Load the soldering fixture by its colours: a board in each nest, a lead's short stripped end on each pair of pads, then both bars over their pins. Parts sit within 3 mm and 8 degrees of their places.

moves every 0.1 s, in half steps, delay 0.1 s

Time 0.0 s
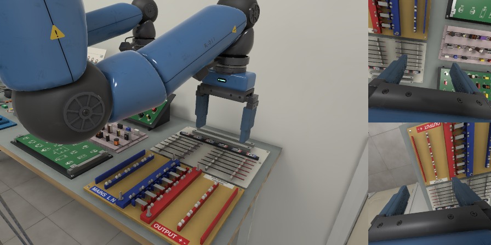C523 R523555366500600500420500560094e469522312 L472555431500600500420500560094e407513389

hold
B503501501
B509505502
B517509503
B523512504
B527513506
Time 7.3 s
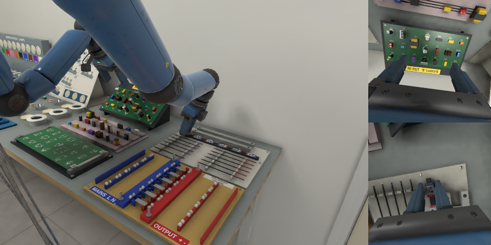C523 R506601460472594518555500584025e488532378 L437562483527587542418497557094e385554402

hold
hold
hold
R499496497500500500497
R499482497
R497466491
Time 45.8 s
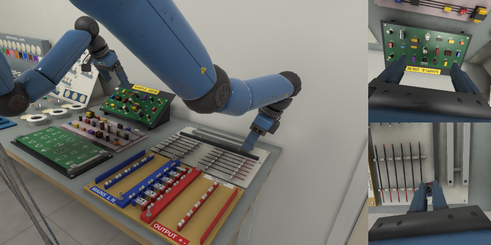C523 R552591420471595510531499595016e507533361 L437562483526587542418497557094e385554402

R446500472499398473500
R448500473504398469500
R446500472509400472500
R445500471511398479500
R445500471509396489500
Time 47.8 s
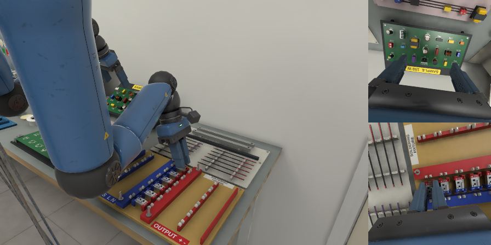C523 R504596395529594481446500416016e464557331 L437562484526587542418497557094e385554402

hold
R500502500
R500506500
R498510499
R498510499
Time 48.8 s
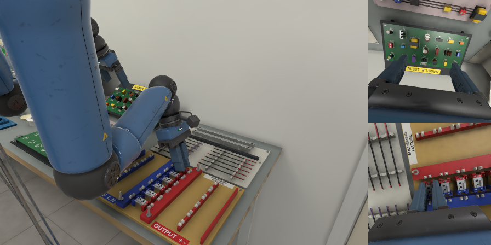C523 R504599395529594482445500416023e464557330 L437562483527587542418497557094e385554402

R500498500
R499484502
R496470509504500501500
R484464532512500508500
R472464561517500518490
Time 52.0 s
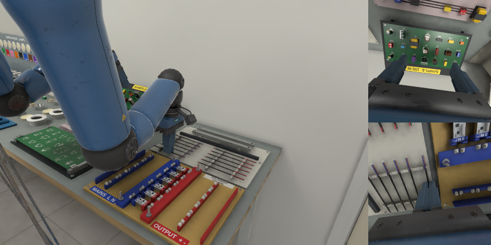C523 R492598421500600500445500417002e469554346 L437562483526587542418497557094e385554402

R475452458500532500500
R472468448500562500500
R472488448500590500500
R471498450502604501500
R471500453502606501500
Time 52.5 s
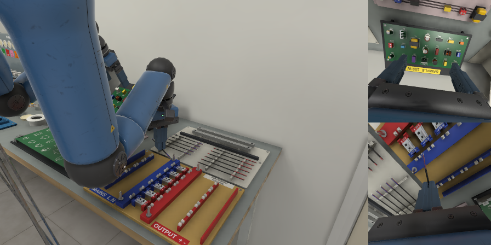C523 R485591408501600501405501468002e465556334 L437562483527587542418497557094e385554402

R471502453501606503500
R472502451501604503500
R472500451501604503500
R471498453501606503500
R473500454501606503500
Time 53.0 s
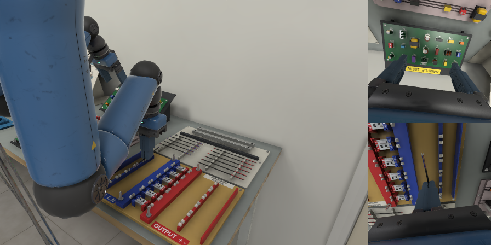C523 R477592395500600502422499562002e461557319 L437562483527587542418497557094e385554402

R474500452499606502500
R472500451499606502500
R471500453498606503500
R473500454498604503500
R474502452497600501500
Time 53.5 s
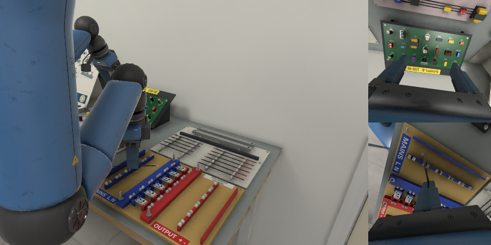C523 R469592382500600501510499599002e459556305 L437562483527587542418497557094e385554402

R472506451497582501500
R473512454499560502500
R480518465500534500500
R489520481
R495516492
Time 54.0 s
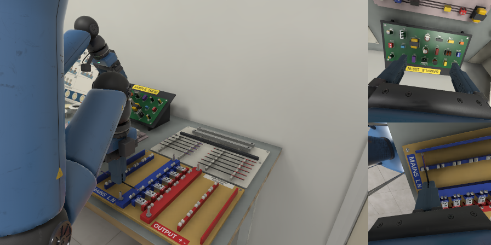C523 R464595372500600500555500584002e460554294 L437562483527587542418497557094e385554402

R498510499
hold
hold
hold
R501504498
R503508499
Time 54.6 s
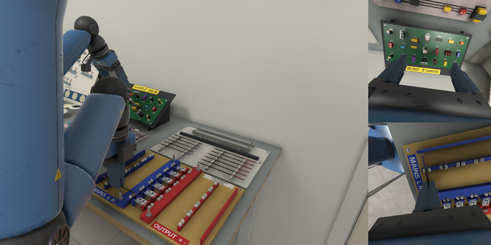C523 R463597371500600500554500584002e460553293 L437562483527587542418497557094e385554402

R500510500
R500512500
R500510500
R500506500502502501511
hold
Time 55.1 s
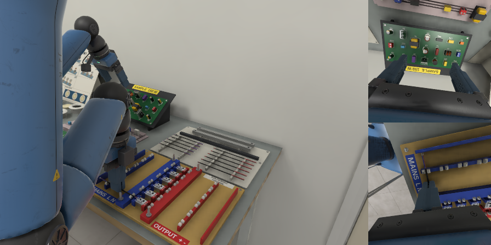C523 R464600371500600500555500584002e460553292 L437562483527587542418497557094e385554402

R500500500500500500500
hold
hold
R500500500
R500498500
R500484500
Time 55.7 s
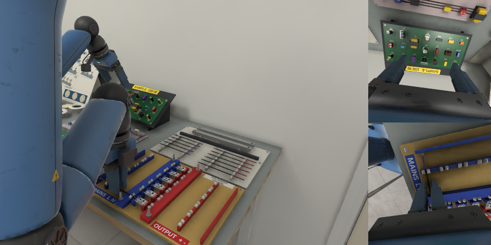C523 R464600371500600500555500584013e460553292 L437562483527587542418497557094e385554402

R505470508
R520464532
R536468559
R546480580
R552494589
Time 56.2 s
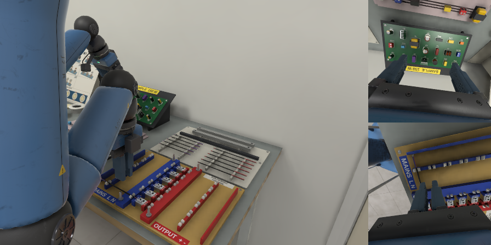C523 R469592380500600500555500584013e459556307 L437561483527587542418497557094e385554402

R555498591
R554498590
R554500590
R554500590
R553498592
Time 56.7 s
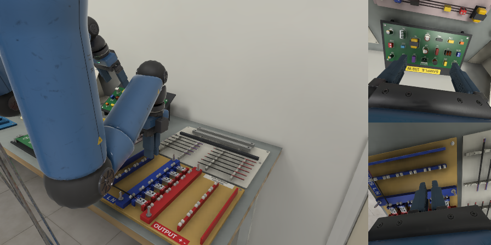C523 R482592403499600500555501584013e463557329 L437562483526587542418497557094e385554402

R552500589
R545506577
R536514562
R524518537
R511520517
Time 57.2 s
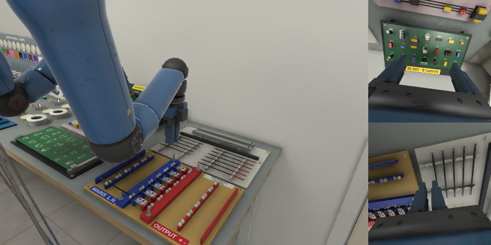C523 R496594426500600499555501584013e472551352 L437562484526587542418497557094e385554402

R502516504
R500508500
R498504499
hold
hold
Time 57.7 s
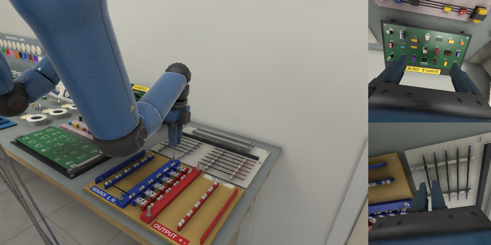C523 R497597427500600500555500584013e472551352 L437562483527587542418497557094e385554402

hold
R500506500
R500514500
R498518499
R500516500
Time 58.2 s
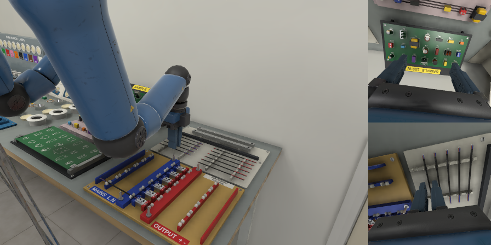C523 R497599427500600500555500584013e472551352 L437562483527587542418497557094e385554402

R500510500
R500506500500498500487
hold
hold
hold
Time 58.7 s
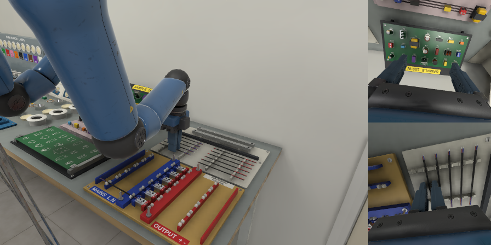C523 R497602427500600500554500584003e472551352 L437562483527587542418497557094e385554402

R500496500
R500484500
R498470496500498500500
R486458477500486500500
R475452458500468500500
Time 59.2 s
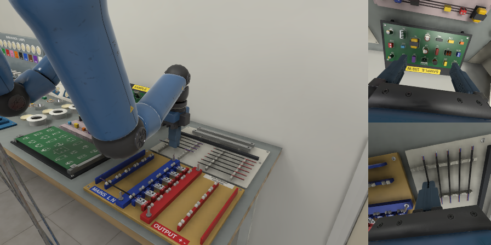C523 R496596425500600500550500586002e471552350 L437562484526587542418497557094e385554402

R471468450500438500500
R471488450500410500500
R471498453500396500500
R471500453498394499500
R473500454498396499500
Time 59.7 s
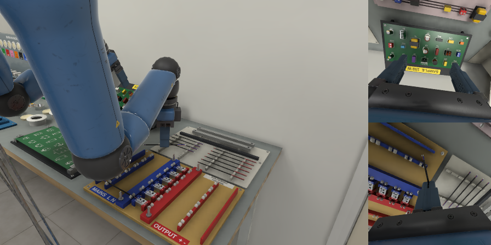C523 R488592412500600501471500596002e466556338 L437562483527587542418497557094e385554402

R473500454500396500500
R471500453503394499500
R472500451501394498500
R472500451499396497500
R473500454499396497500
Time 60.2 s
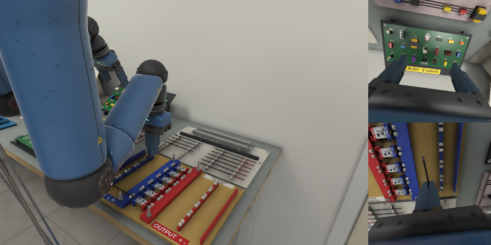C523 R480592399501600502404500528002e462557324 L437562483527587542418497557094e385554402

R472500455500394500500
R473500454498394499500
R473500454498396499500
R473500454498400499500
R471506453498418499500
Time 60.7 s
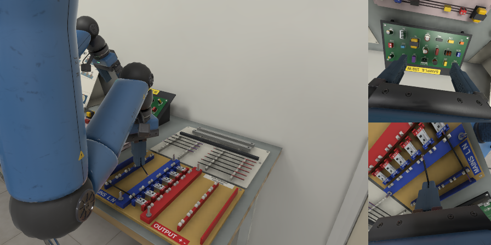C523 R473592387500600501418501442002e460557313 L437562483527587542418497557094e385554402

R473512454497440501500
R481518466497468501500
R490520482
R495516492
R498510499500500500500
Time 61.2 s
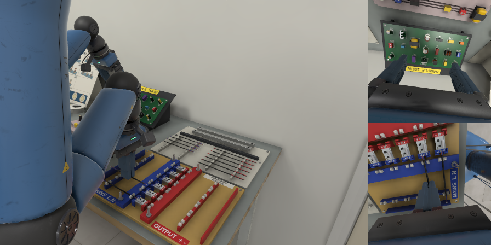C523 R468596378500600500445500416002e459555301 L437562483527587542418497557094e385554402

hold
hold
hold
R500504500
R500508500
R500512500
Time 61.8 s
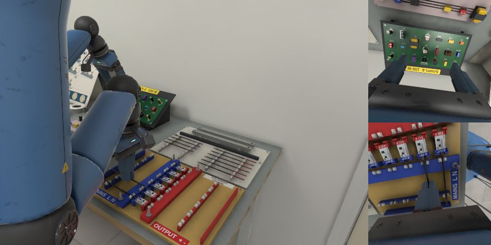C523 R468597378500600500445500416002e459555301 L437562483527587542418497557094e385554402

R500512500
R500510500
R500506500502500501511
hold
R500500500500500500500
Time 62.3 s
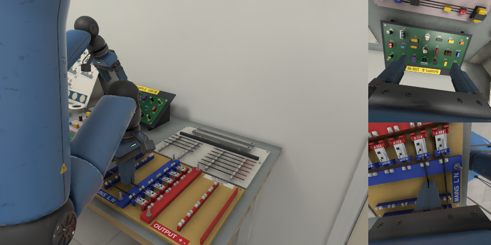C523 R468600378500600500445500416008e459555300 L437562483527587542418497557094e385554402

R500500500
R500498500
R502484501
R505470508
R516464530
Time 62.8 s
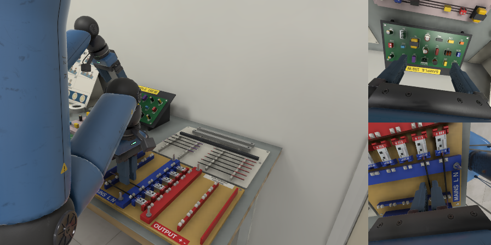C523 R469597379500600500445500416013e459555302 L437562483527587542418497557094e385554402

R532468554
R545480574
R550492585
R552498589
R553500587
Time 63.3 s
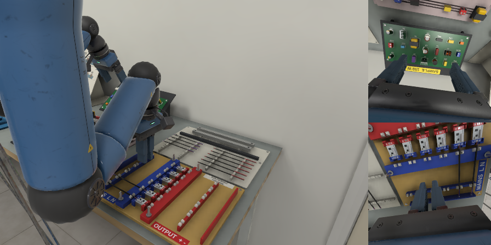C523 R480592399500600500445500416013e462557325 L437562484526587542418497557094e385554402

R553500587
R553498587
R550498588
R550500585
R543508573
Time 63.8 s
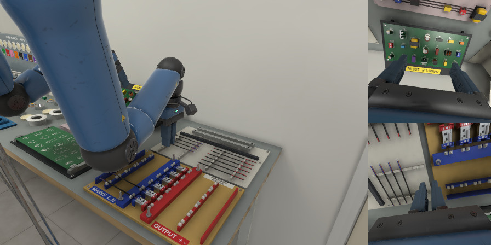C523 R495592423500600500445499416013e471552349 L437562483526587542418497557094e385554402

R534514558
R520518535
R509520515
R502516504
R498508499
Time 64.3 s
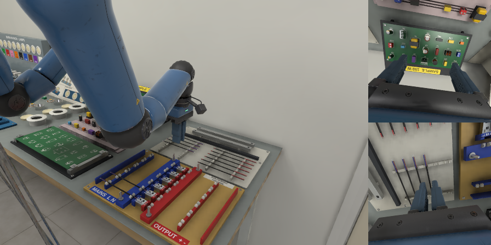C523 R500597432500600500445500416013e474549357 L437562483526587542418497557094e385554402

hold
hold
R500500500
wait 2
R500506500
R498514499
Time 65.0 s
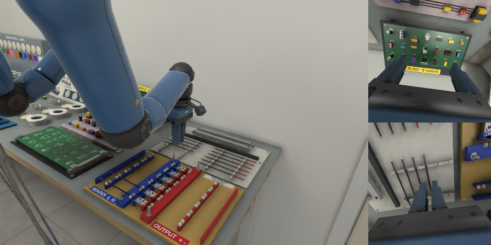C523 R500598432500600500445500416013e474549357 L437562483527587542418497557094e385554402

R498518499
R500518500
R500512500
R500506500500500500487
hold
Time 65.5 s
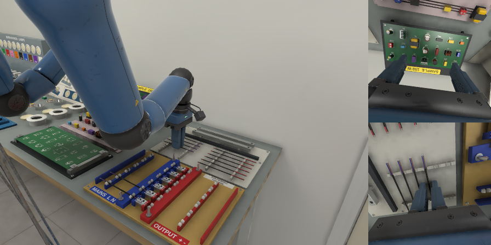C523 R500602432500600500445500416013e474549357 L437562483527587542418497557094e385554402

hold
hold
R500496500
R498484499
R498470496500502500500
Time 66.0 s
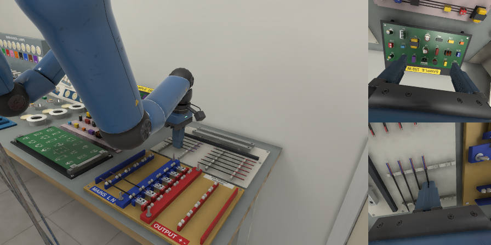C523 R500600432500600500445500416002e474549357 L437562483527587542418497557094e385554402

R488458478500514500500
R477454459500532500500
R471468453500564500500
R471488453499592502500
R473498454499602502500
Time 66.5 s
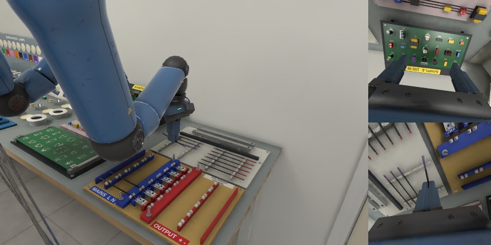C523 R494592422500600501413500450002e470553348 L437562483527587542418497557094e385554402

R475500455499604502500
R476500456499606502500
R475500455500606500500
R475500455500606500500
R475500455500606500500
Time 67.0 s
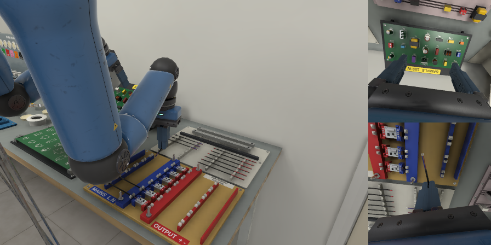C523 R487592410501600501411500546002e466556336 L437562483527587542418497557094e385554402

R473500456502604501500
R473500456503604502500
R475500455501606503500
R475500455501606503500
R473500456501604503500
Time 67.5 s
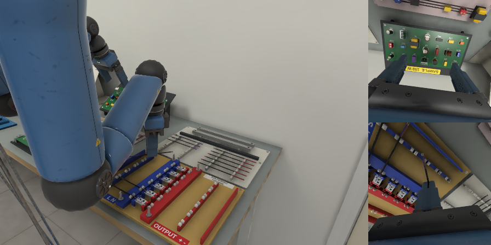C523 R480592398501600502491498600002e462557322 L437562483527587542418497557094e385554402

R473502456499600502500
R475508455499582502500
R475512455497562501500
R480518468496534502500
R490522482
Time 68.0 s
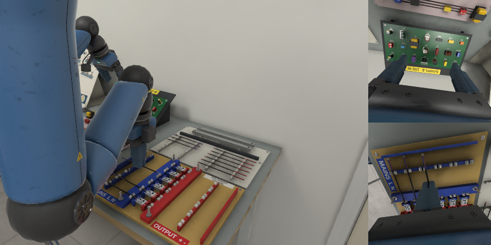C523 R473594386500600500554500584002e459557310 L437562483527587542418497557094e385554402

R497516493
R498508499
hold
R500500500
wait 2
R500504500
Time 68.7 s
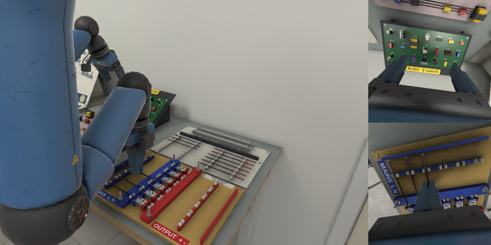C523 R473597385500600500555500584002e459557309 L437562483527587542418497557094e385554402

R500508500
R500512500
R500512500
R500510500
R500506500501500498511
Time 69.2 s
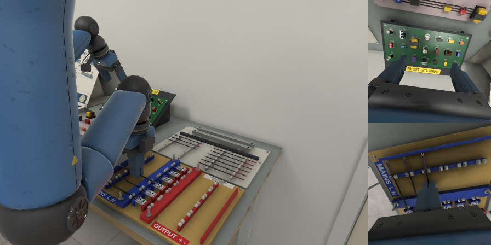C523 R473599385500600500555500584002e459557308 L437562483527587542418497557094e385554402

hold
R500500500
hold
hold
hold
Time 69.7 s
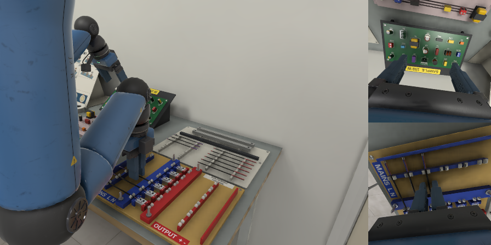C523 R473600386500600500554500584013e459557308 L437562483527587542418497557094e385554402

R500498500
R500486500
R503472507
R516464527
R529466550
R541478569
